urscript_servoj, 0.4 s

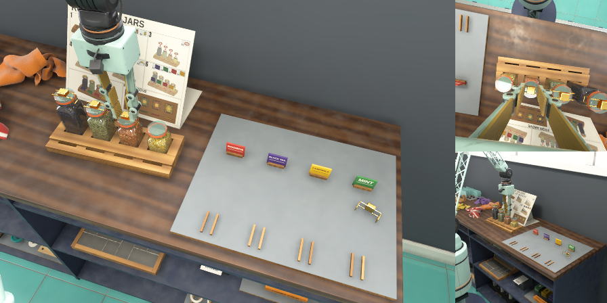R joints -8 20 120 0 40 5, 623 84 972, 0 0 -100, -4 100 0, 36. Torso joints 22. Base. Camera 50 -351 1656, 60 15 -78, 29 -96 4
servoj([-0.1405, 0.3505, 2.1027, 0.0003, 0.6902, 0.0958])
rq_move(203)
set_torso([0.022])
set_base([0.000, 0.000, 0.0000])

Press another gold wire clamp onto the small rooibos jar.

servoj([-0.1378, 0.3387, 2.0918, 0.0006, 0.7143, 0.0931])
set_base([0.000, 0.000, 0.0001])
